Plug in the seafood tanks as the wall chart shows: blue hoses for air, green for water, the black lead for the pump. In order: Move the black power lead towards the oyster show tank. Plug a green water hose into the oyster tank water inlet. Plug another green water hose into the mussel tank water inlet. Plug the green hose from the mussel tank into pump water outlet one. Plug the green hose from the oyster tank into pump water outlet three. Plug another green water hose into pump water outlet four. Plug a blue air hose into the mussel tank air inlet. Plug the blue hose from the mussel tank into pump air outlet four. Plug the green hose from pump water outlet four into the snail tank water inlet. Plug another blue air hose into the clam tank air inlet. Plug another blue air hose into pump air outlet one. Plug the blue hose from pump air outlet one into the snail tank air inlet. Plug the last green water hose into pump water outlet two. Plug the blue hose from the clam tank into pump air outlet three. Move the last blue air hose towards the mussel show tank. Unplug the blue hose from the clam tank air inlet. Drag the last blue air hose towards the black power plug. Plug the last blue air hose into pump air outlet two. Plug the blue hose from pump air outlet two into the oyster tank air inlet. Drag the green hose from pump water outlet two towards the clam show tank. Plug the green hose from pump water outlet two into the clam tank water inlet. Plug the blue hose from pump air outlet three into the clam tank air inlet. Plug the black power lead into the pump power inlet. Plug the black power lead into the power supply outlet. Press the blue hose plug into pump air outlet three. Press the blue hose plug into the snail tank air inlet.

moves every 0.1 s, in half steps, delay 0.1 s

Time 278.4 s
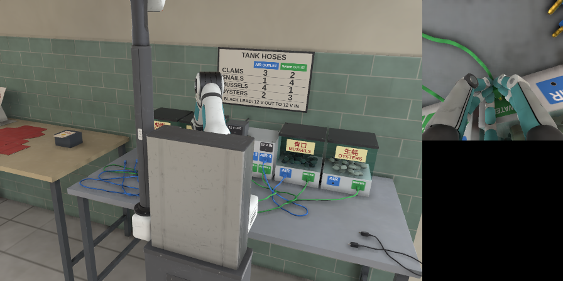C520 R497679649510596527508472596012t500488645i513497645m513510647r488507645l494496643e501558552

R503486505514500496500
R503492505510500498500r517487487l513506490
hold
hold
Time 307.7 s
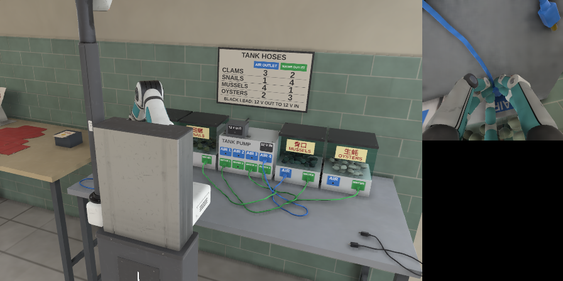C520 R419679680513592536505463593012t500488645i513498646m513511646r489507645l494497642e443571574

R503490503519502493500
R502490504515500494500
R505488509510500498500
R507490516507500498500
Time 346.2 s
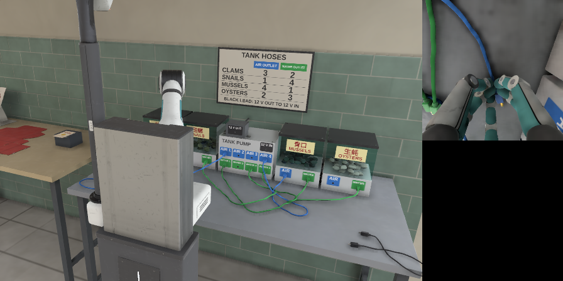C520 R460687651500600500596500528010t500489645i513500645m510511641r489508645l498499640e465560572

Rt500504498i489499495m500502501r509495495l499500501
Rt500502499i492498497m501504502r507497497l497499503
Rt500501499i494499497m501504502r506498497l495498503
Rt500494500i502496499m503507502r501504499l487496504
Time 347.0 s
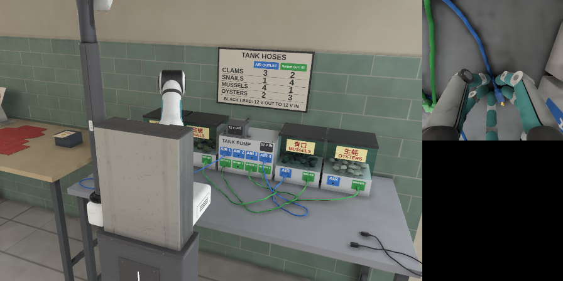C520 R459687651500600500596500528032t500476646i522495646m516521645r485517646l480494645e465560572

Rt500493501m501502501r499504501
Ri501499501
Rt500503499i495501498m497495498r503495498l505502498
Rt500512496i486504494m491488494r508488494l514504494
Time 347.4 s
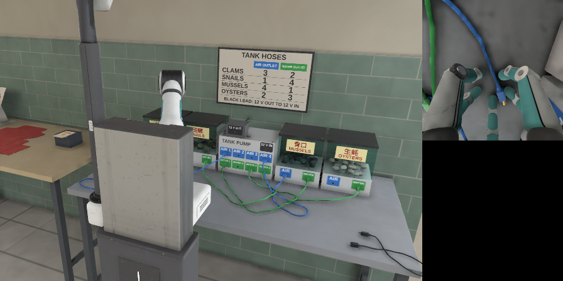C520 R459687651500600500596500528048t500466647i529491646m518525647r482525647l471491646e465560572

Rt500517493i479507489m487482489r513482489l521507489
Rt500514494r510486491l517505491
Rt500493504i512496506m505511505r495511505l487496506
Rt500488506i519494508m507516507r493517507
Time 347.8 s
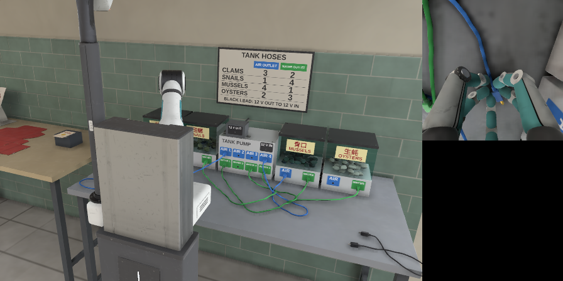C520 R459687651500600500596500528020t500480641i513496639m513512641r487511640l490497637e465560572

Rt500487506i520493508m507517507r493518507
Rt500495502i507498503m504508503r497507503
Ri500499500r499502501
R503502497i497501499
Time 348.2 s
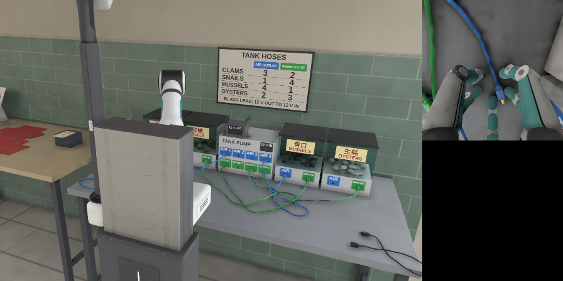C520 R459687651500600500596500528049t500468647i532490648m519527647r481527647l472491647e465559572

Rt500501499i497501499m501501500
Rr500499500
hold
Rm500501500r501499500
Rm499500500
R503502500500502500500m500499500
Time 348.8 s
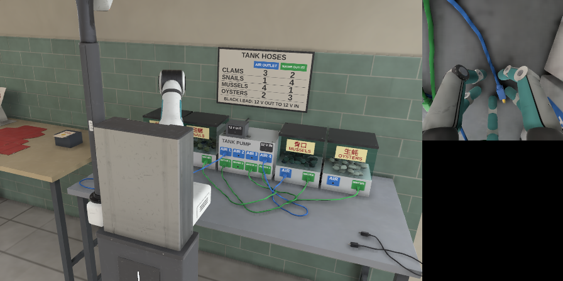C520 R460687651500600500596500528048t500469647i529491647m519527647r481526647l471491647e465560572

R505502504500504500500m499499500r501499499
R506500505r501499499
R506500502i501500500
Rm500499500
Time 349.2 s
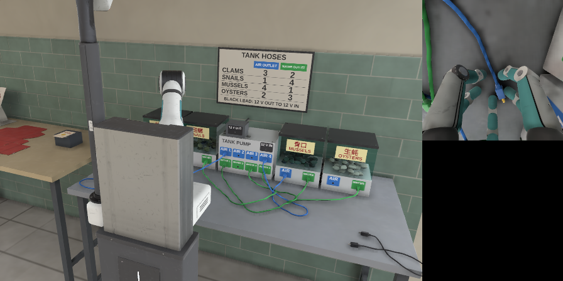C520 R460687652501600500596499527046t500469646i528491647m518525647r482525646l471490647e465560572

Rm501500500
Rt500503500i497501500m498497500r501498500l503501500
Rt500506500i493502500m496494500r503495500l506503500
Rt500509500i490503500m494492500r505493500l509504500
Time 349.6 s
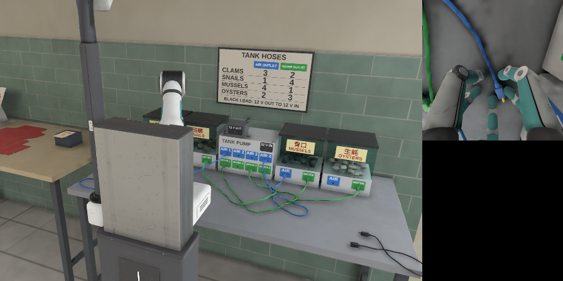C520 R460687652500600500596500527043t500471647i528491647m517524647r483524646l472490647e466560572

R501500498t500511500i489504500m493491500r506491500l511504500
Rt500511500i489504500m494493500r507491500l512504500
Ri495502500m500501500r508491500l506502500
Rt500505500i494502499m501503499r506495499l506502499
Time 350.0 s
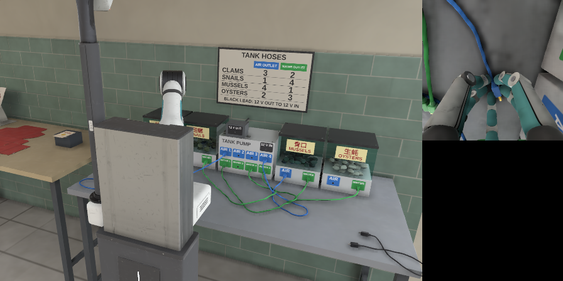C520 R461687652501600500596499527024t500483647i516495648m513517648r486516648l484495647e466560572

Ri497501498m499500498l502500499
Rt500507496i489502494m490488494r508493494l509503495
Rt500512493i481505489m485481490r513486489l516505490
Rt500516489i475506484m482477485r516482484l521507486
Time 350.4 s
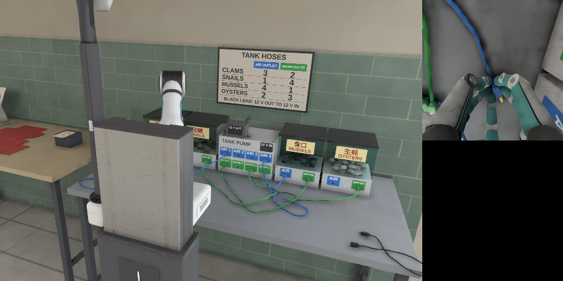C520 R461687652501600500596499527020t500485647i516497647m514517647r488512647l488496646e466560572

Rt500515491r516485486l517506488
Rt500513492i479504486
hold
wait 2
R501490498l514506490
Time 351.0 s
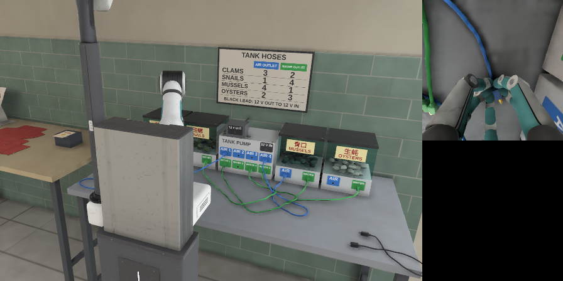C520 R460687652501600500596499527012t500489645i512499645m512511646r488507645l494497643e466560572

R501480498500498500500m484484487
R502470494500486500500
R506468487500470500500
R510472479503448500500
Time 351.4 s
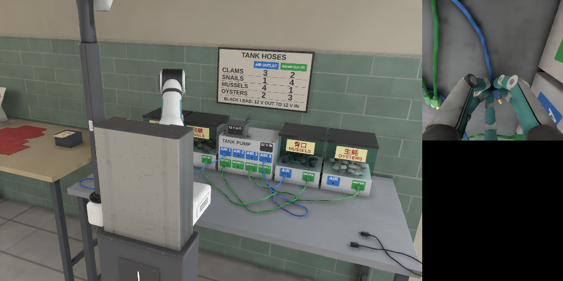C520 R461683652501600500594499534012t500489645i512499645m512511646r488507645l494497643e466558571

R512482473505428497500
R514488470508416494500
R514492470509412492500
R514496480510414488500
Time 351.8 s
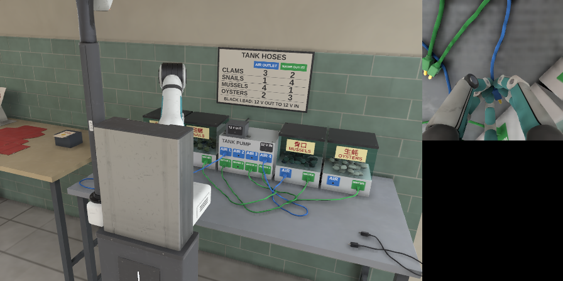C520 R463679646502600506562494578012t500489645i512499645m512511646r488506645l494497643e466552565

R515500494512420486500
R514506512512438486500
R515510526513458487500
R512508526509478492500
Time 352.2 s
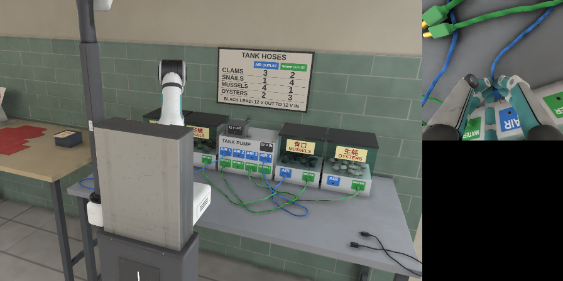C520 R466680646506599515516484597012t500488645i512499645m511511646r487506645l494497643e467549562

R509504518505492497500
R505502509
hold
hold
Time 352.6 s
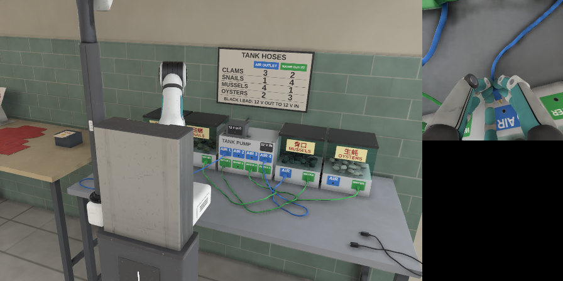C520 R468682651508598520506479598012t500488645i512499645m511512646r487506645l494497643e467551564

hold
R507490516503502500500
R514484533503504500500
R514490530
R509498521
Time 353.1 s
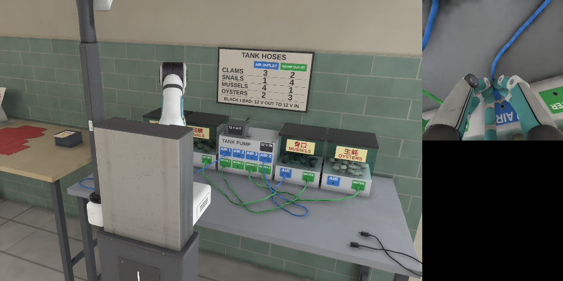C520 R469680655508597521507478597012t500488645i512499645m511512646r487506645l494497643e467552565

R507500514m485483486
R505500509
R503492505504500498500
R503484503507500498500
